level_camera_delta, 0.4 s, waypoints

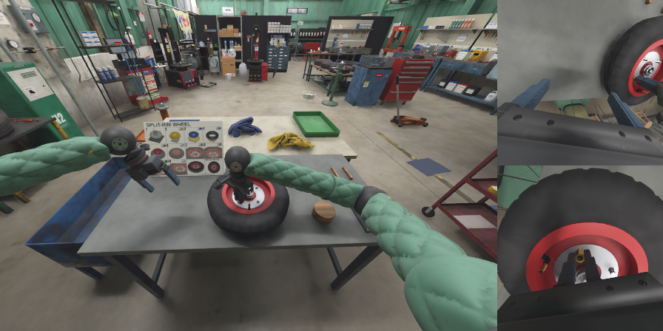R -36 543 444, 0 100 0, -74 0 68, 16. L -323 459 440, 34 94 1, 94 -34 -1, 110. Base. Camera 1427, 0 63 77, 100 0 0

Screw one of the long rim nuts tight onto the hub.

R501499500500564500511 L500500500500500500500 B500500500
